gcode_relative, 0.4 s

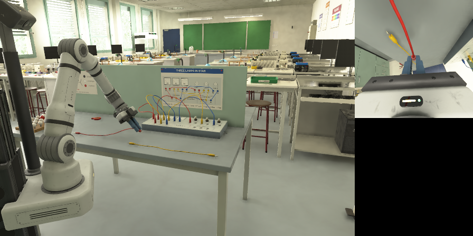R 416 286 79, 50 -41 -76, 75 65 14, 10. Base. Camera 260 -1012 525, 27 92 -29, 96 -29 -3

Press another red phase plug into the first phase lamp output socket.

G91 G1 X75.8 Y-37.0 Z23.9 A16.4 B3.5 C-11.5 S0.4
